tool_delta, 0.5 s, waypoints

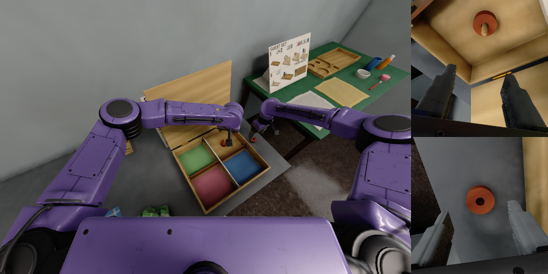R 286 644 433, 0 100 0, -86 0 -51, 67. L 109 564 404, 8 93 36, -97 0 23, 56. Base. Head 0 57. Camera 710, 0 84 54, 100 0 0

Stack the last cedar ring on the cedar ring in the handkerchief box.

R500501550500500500486 L500500500501500500500 B500500500 E500500
